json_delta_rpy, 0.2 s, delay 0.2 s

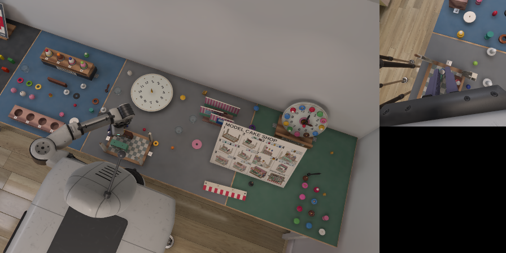R 487 243 136, -25 40 -88, 86 51 -1, 13. Base. Camera 101 -257 1643, 34 9 -94, 34 -94 3

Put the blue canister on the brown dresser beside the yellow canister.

{"arm": {"position": {"x": 14.2, "y": -23.7, "z": -11.1}, "rotation": {"roll": -0.3, "pitch": 0.1, "yaw": -5.2}, "grip": 0.08}}
